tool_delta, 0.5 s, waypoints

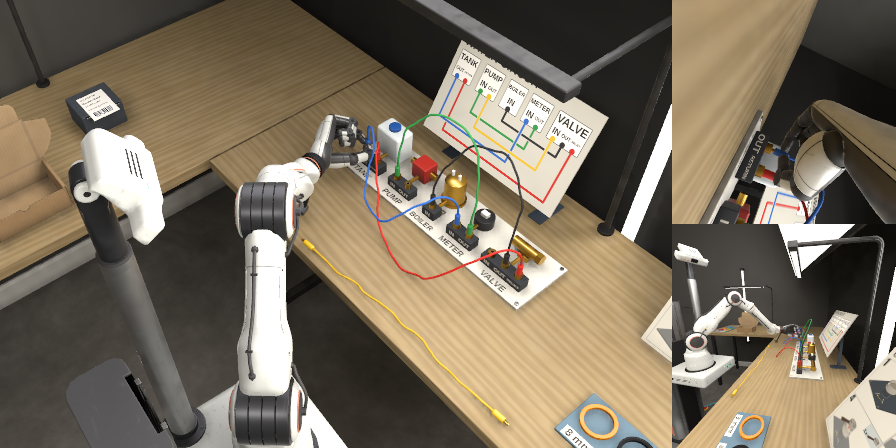R 45 1298 1415, 91 23 33, -33 -7 94, 0, tips 22 51 155, 26 80 158, 9 64 89, -14 62 79, -32 59 72. Base. Camera 1373, -2 75 66, 100 3 0

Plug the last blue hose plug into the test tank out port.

R480501498502500492500t502504500i500495499m499498517r500495515l502496513
